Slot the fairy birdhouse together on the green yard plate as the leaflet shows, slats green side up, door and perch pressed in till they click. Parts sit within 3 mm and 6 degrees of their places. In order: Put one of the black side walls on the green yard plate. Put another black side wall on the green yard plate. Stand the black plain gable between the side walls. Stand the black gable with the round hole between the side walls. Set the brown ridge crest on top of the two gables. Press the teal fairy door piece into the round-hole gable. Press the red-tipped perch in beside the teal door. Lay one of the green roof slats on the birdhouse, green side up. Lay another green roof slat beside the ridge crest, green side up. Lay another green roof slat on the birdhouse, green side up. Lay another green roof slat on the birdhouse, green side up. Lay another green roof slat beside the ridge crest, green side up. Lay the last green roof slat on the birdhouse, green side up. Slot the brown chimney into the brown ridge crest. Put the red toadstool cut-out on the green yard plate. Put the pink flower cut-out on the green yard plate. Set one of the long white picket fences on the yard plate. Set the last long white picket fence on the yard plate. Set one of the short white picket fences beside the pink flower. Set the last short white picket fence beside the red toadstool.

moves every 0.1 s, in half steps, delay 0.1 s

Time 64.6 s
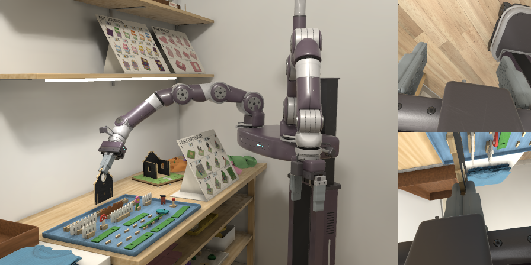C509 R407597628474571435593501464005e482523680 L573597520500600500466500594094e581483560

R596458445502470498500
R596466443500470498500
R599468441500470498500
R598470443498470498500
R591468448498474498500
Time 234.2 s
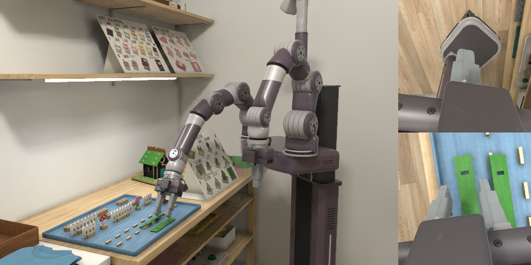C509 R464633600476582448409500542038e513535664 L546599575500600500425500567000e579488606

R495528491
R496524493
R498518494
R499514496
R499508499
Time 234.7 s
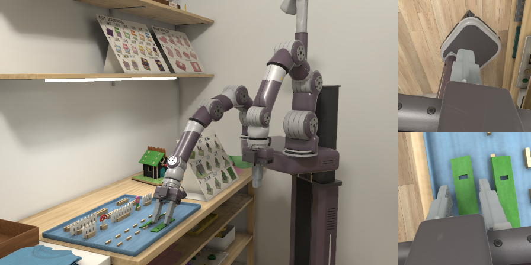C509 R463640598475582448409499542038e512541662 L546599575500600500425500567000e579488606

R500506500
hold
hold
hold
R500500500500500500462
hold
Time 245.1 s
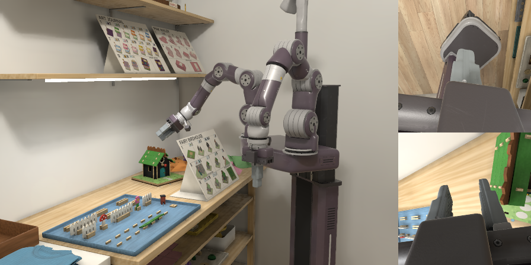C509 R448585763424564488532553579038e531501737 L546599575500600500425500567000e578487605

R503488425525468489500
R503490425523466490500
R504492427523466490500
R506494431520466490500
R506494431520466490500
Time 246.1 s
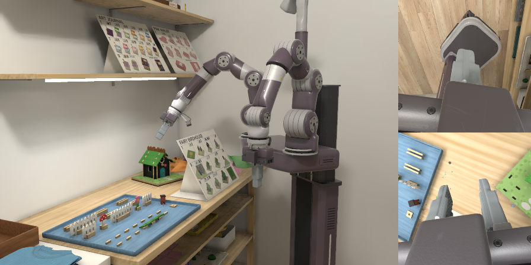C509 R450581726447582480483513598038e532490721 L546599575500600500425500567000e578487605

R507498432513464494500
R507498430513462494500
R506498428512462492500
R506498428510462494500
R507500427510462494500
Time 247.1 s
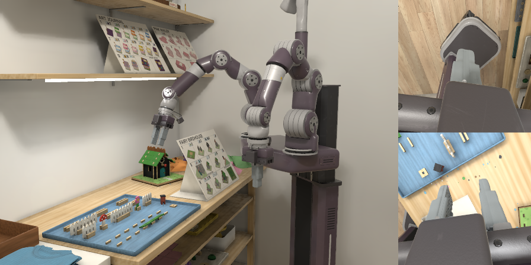C509 R452582686474593472425499566038e524490707 L546599575500600500425500567000e578487605

R506518396502462496500
R508526391500474497500
R505530388499484499500
R504536390
R504544393499498501500
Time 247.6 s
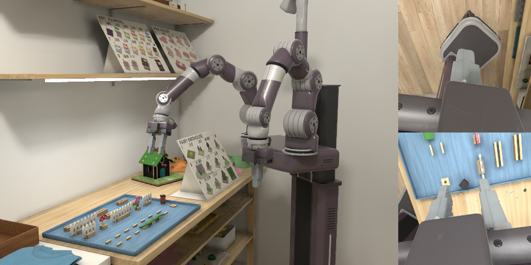C509 R453588659486594470410500543038e517496695 L546599575500600500425500567000e578487605

R505554400
R504560403
R504568405
R503570409
R502572412
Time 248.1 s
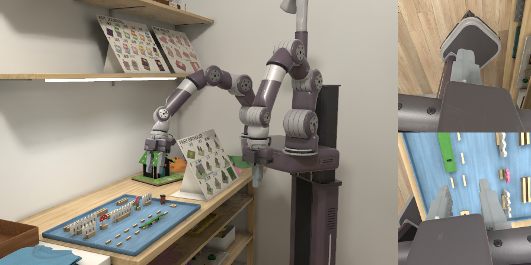C509 R454605630486594470409500542038e510512676 L546599575500600500425500567000e578487605

R502574415
R502576426
R499574442
R498566464
R498554483
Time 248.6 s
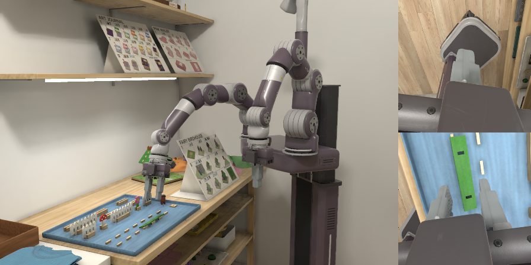C509 R455623612486594470409500542038e507528665 L546599575500600500425500567000e578487605

R498530494
hold
hold
hold
hold
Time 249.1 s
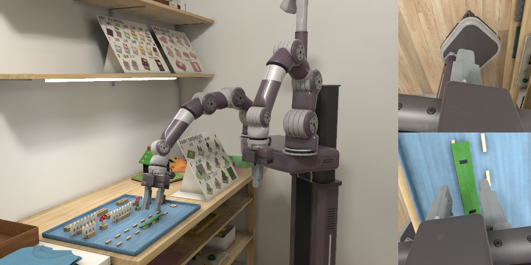C509 R454630609486594469409500542038e505535663 L546599575500600500425500567000e578487605

hold
R500498503
R500498506
hold
hold
hold
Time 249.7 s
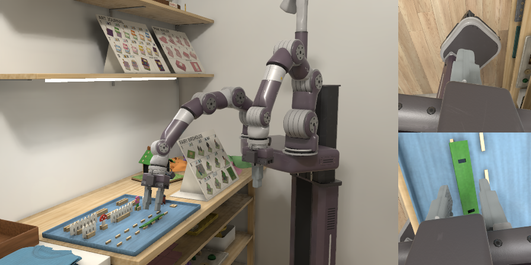C509 R454631610485594469409500542038e505535664 L546599575500600500425500567000e578487605

R502502506493500501503
R505506512483500502500
R506510519474500504500
R506512524470500505500
R504512523471502507500
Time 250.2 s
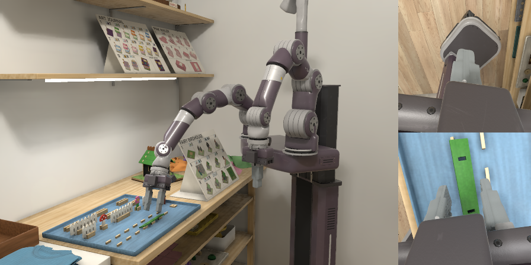C509 R455633613483588455409504542041e506535670 L546599575500600500425500567000e578487605

R502510517476502506500
R501518504484500503500
R500526494
R498524491
R498516494
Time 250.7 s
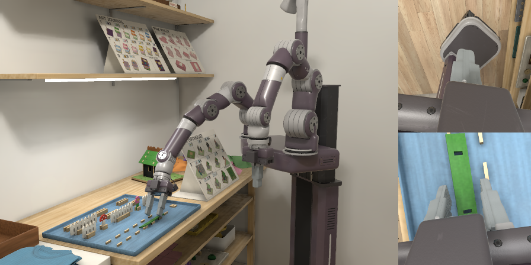C509 R455638614481581445409507542041e508542674 L546599575500600500425500567000e578487605

R499510496
R501506499
hold
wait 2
R501498501500500500460
hold
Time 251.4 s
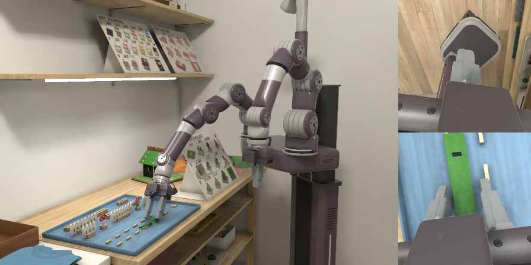C509 R454640613481581445409507542041e507545673 L546599575500600500425500567000e578487605

hold
hold
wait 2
R501492501
R501486501
R501482501
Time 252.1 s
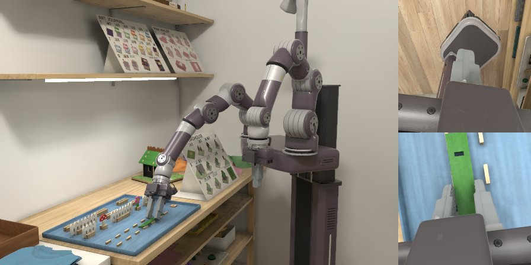C509 R454640613481581445409507542027e507545673 L546599575500600500425500567000e578487605

R504480499
R519486494
R532494488
R539498484
R541498483
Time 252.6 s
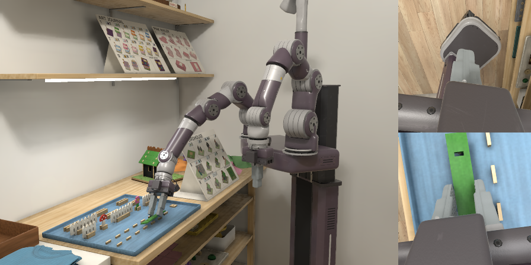C509 R459637611481581445409507542027e511541672 L546599575500600500425500567000e578487605

R541498483
R538500485
R525504492
R511510498
R501514501
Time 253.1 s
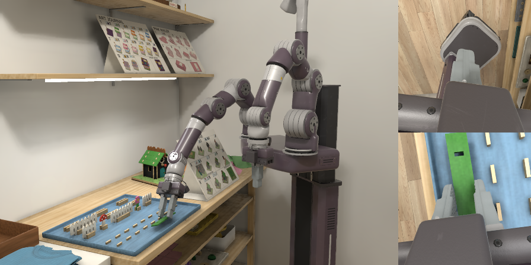C509 R467637607481581445409507542027e515541671 L546599575500600500425500567000e578487605

R500514503
R500508503
hold
hold
hold
hold
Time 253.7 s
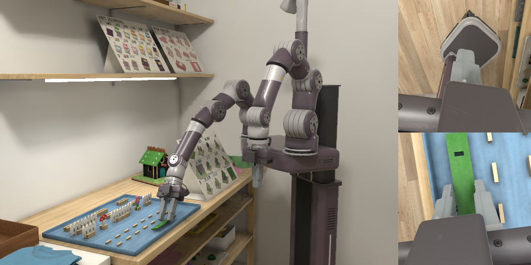C509 R467640607481581445409507542027e515543671 L546599575500600500425500567000e578487605

R501500501500500500511
hold
R501498501
hold
R501494501
R501490501
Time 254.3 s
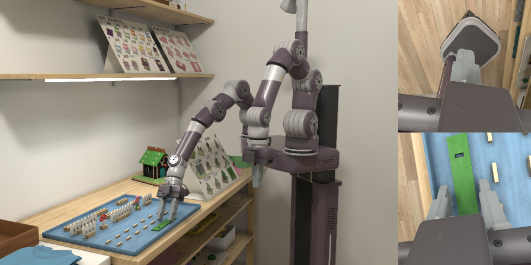C509 R467640607481581445409507542038e515543671 L546599575500600500425500567000e578487605

R501480501503500500500
R501468501507500499500
R500464497514500498500
R500466494523498496500
R500472494529498496500
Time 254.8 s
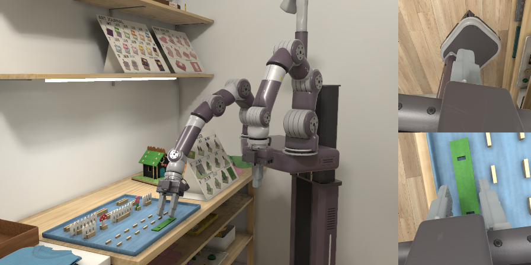C509 R467635607481584449409505542038e514536668 L546599575500600500425500567000e578487605

R499478493529500496500
R498490494524500497500
R497510497516500497500
R497516497507500499500
hold
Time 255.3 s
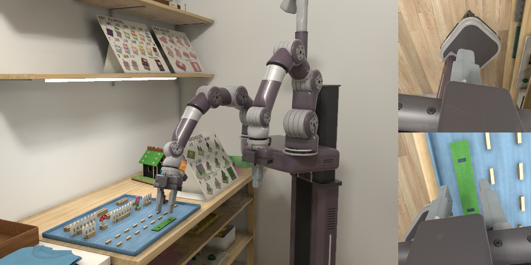C509 R466632605485594468409500542038e510530658 L546599575500600500425500567000e578487605

R501500501
hold
hold
hold
R499512499
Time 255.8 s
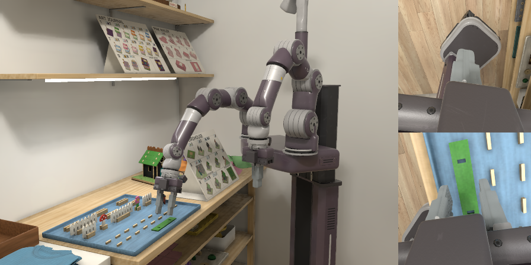C509 R466633604485594468409499542038e510530658 L546599575500600500425500567000e578487605

R499524496
R498530494
R499526496
R499520499500500500500
R499514499
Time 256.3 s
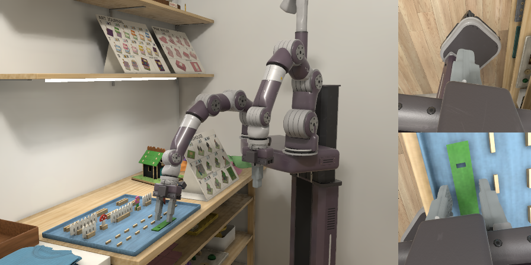C509 R465640603485594469409499542038e509537656 L546599575500600500425500567000e578487605

R499510499
R500506500
hold
hold
hold
R501498501500500500462
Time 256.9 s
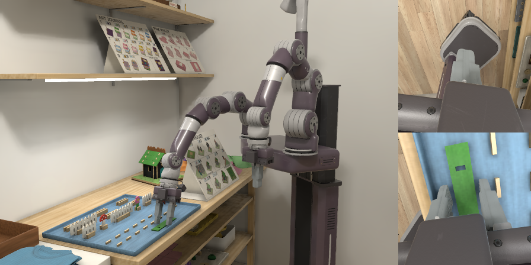C509 R465642602485594469409499542038e508539656 L546599575500600500425500567000e578487605

hold
hold
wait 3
R500494503
R500490503
R501482501
